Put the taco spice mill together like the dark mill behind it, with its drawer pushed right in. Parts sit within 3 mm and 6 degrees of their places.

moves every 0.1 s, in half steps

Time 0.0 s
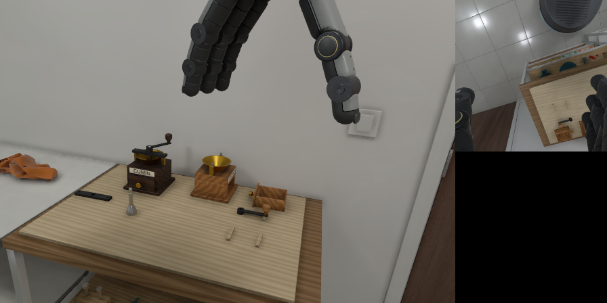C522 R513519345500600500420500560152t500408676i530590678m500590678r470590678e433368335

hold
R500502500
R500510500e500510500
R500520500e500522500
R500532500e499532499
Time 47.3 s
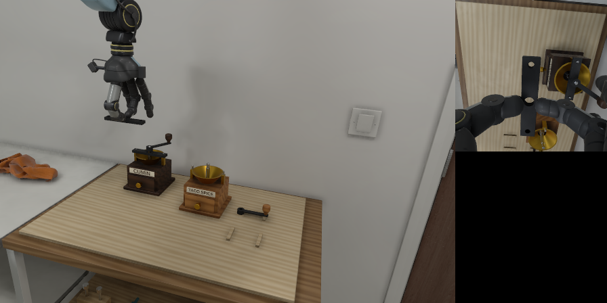C522 R432569482500600500523500597014t500479659i530596676m500515661r470595676e380441397

R603458499
R607472501500502500500
R612486499500502500500
R612498499
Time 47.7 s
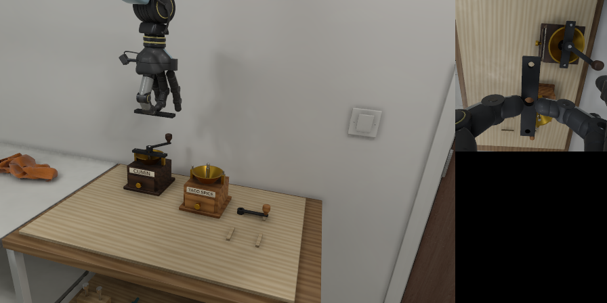C522 R451564482500600500525500597014t500479659i530596676m500515661r470595676e391443399

R610514498500502500500
R607526498e555542530
R603542499501502499500e555548533
R596554501501502499500
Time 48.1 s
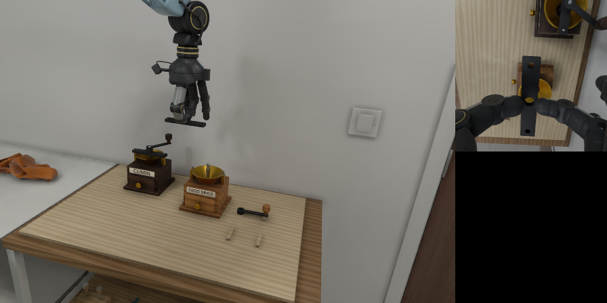C522 R476571481499600500526500597014t500479659i530596676m500515661r470595676e403451405

R586568499
R575578499501502499500
R552586499501502499500
R533584499
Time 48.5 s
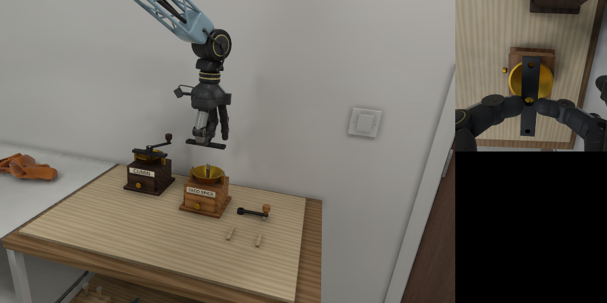C522 R489585481499600500527501596014t500479659i530596676m500515661r470595676e415463411

R518564499
R506542500
R500524500
R499514499
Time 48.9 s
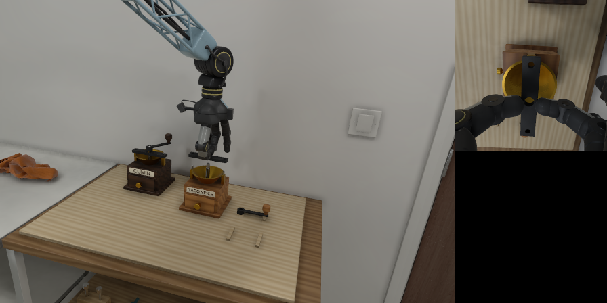C522 R491596481500600500527500596014t500479659i530596676m500515661r470595676e418469414

hold
R500500500
hold
hold
R500500500
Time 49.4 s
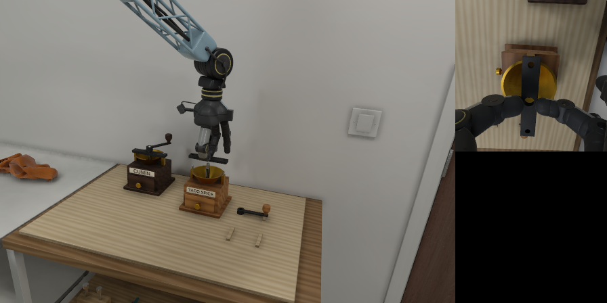C522 R492596481500600500527500596014t500479659i530596676m500515661r470595676e418469414

R500504497497500500500
R500510497
R500514500496502501500
R500516500
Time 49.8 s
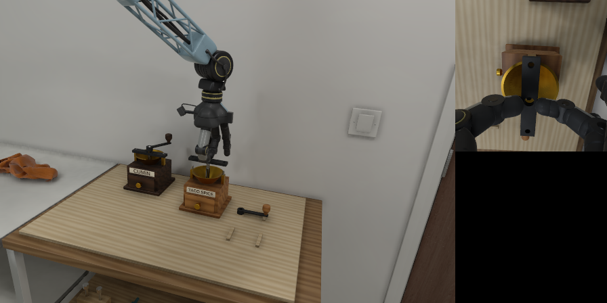C522 R492599481499600498528502596014t500479659i530596676m500515661r470595676e419471415

R501518499
R500518500e497510508
R499516499
R499514501
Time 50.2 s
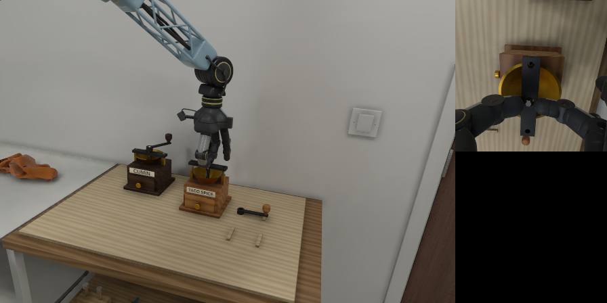C522 R491602481499600497528503596014t500479659i530596676m500515661r470595676e419473417

R500514500
R501512499
R499512499
R497510500
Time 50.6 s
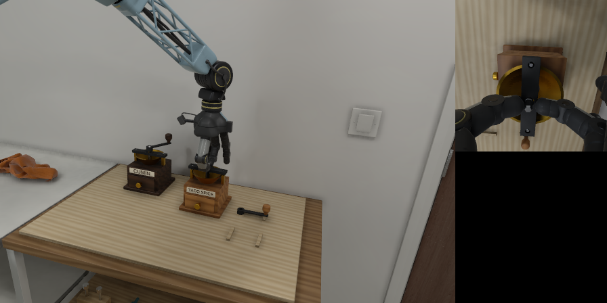C522 R491605481499600498528503596014t500479659i530596676m500515661r470595676e419474417

R497510500t500512492i500499501m500483491
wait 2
Rt500509494m500487493
Rt500503498m500495498
Rt500499500i500501500m500500501
Rm500501500
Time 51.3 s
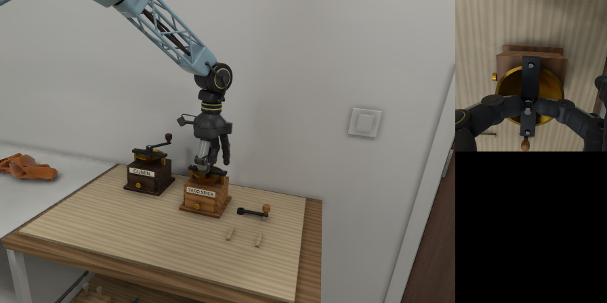C522 R491606481499600498528502596014t500478659i530595676m500515661r470595676e419475418

Rt500499500
Rt500498500m500502500
Rt500496500m500504500
Rt500493500i500509495m500508500r500510495
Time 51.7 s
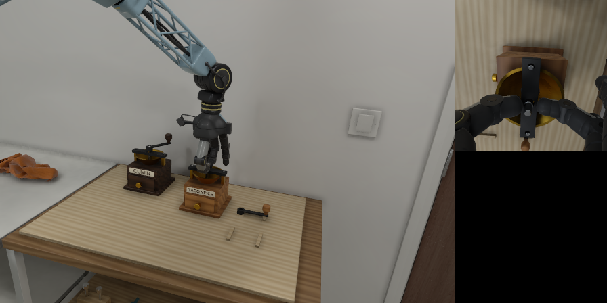C522 R491606481499600498528503596018t500476659i530596676m500518661r470595676e419475418

R500500500t500496499i500518489r500519489
Rt500499499i500520487m500504499r500520488
Ri500518487r500518488
Ri500512491r500511492
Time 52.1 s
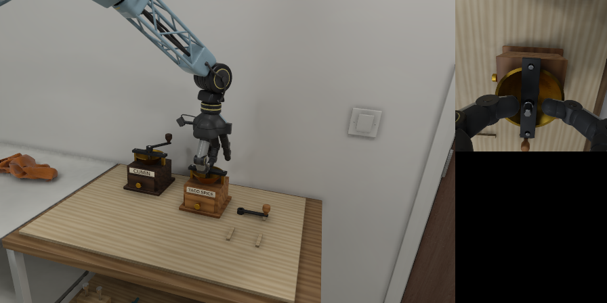C522 R491606481499600498528503596027t500473658i530616664m500524660r470616664e419475418

R501498499i500508494m500501500r500508494
R501488499500498500500t500497500m500503500
R509476497500496500500i500502498m500503500r500503497
R528464492500488500500
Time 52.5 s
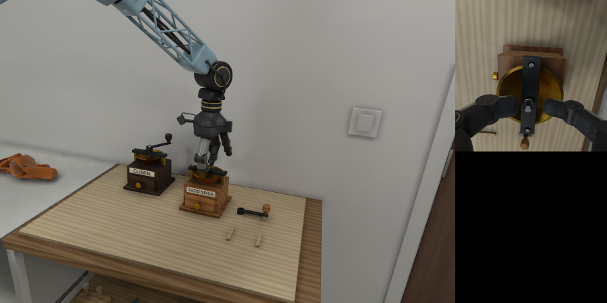C522 R492604481499600498527502596031t500472658i530623658m500526660r470624658e419474417

R554466483500478500500t500499500
R578486476501466501500i500503497
R592514471501460501500
R598536471503458500500e576540483
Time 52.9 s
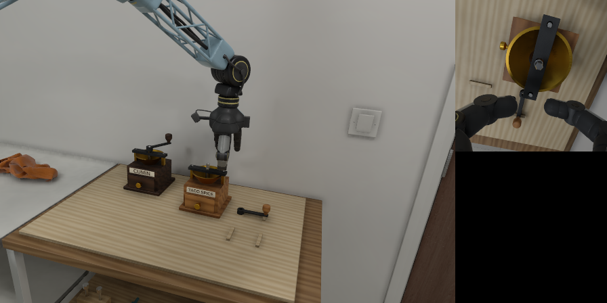C522 R506601476500600498505502600033t500471658i530622659m500527660r470625657e430475413

R596546472503458500500e575550485
R592552471503458500500e575554485
R591554472503460500500
R584554474503464500500
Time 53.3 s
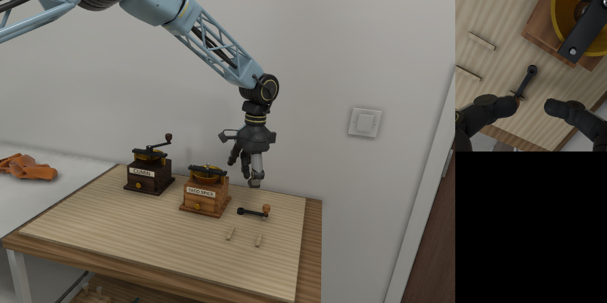C522 R525611471499600499475501597033t500471658i530622659m500527660r470625657e446486409

R572550479503470500500
R552538485501478499500
R533524490501486499500
R513510496
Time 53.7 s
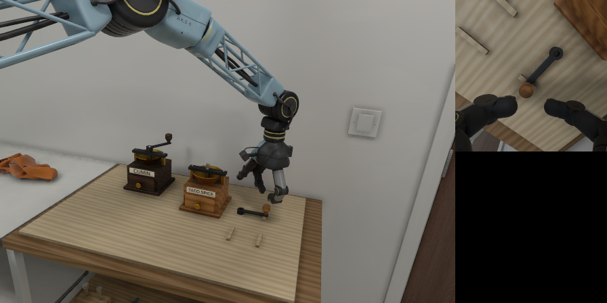C522 R537619467499600500459500591033t500471658i530622659m500527660r470625657e456496406

R503504497501498499500
R500500500
hold
R500500500
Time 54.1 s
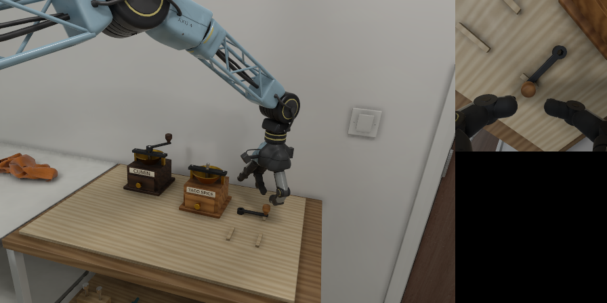C522 R537620467500600500458500591033t500471658i530622659m500527660r470625657e456496406

R500510497
R499520496500498500500
R499538496
R500548497
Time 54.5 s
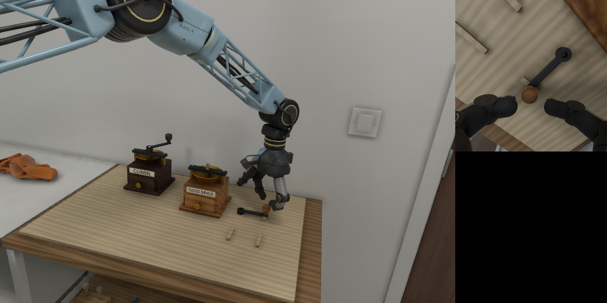C522 R537625466500600500457500590033t500471658i530622659m500527660r470625657e457498406

R500546497
R499532499
R500514500
hold
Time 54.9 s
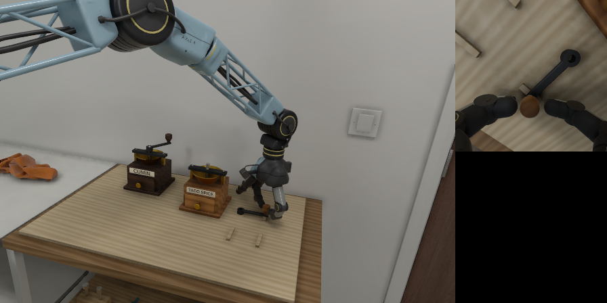C522 R537631466500600500457500590033t500471658i530622659m500527660r470625657e458502407

hold
Rt500502500i500502498m500498500
Rt500505500m500495500
Rt500505500
Rt500504500i500503497m500495500
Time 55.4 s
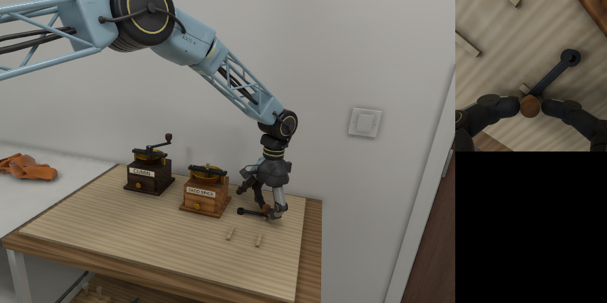C522 R537631466500600500457500590026t500474658i530621660m500523660r470625657e458503407

Rt500503500m500495500
Rt500503500m500495500
Rt500498500m500499500
Rt500503497i500502498m500493496r500497503
Rt500508495i500499501m500486492r500494505
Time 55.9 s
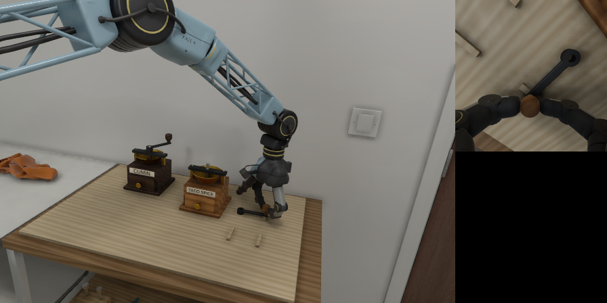C522 R537631466500600500457500590021t500475658i530621660m500520660r470625657e458502407

Rt500512494i500495504m500481489r500493506
Ri500493506r500492506
Rt500513495i500492506m500481491r500492506
Ri500493505r500492506
